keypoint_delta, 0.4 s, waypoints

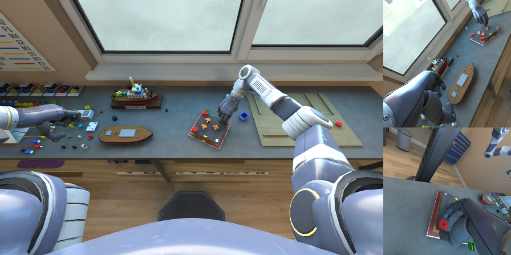R 185 574 415, 0 100 0, -68 0 -73, 29, tips 15 25 125, 24 69 125, 7 69 125, -10 40 66, -22 39 59. L -419 400 241, 1 100 0, -48 0 -88, 21, tips 17 -22 107, 17 -72 108, 6 -43 74, -10 -40 66, -21 -39 60. Base. Head 0 57. Camera 632, 0 84 54, 100 0 0

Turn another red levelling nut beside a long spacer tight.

R501506500490499482511499518t501512497i499495499m500495498r500500497l501500497 L500499499500501497504501505t500500500i500500500m500500501r500500500l500500499 B500500500
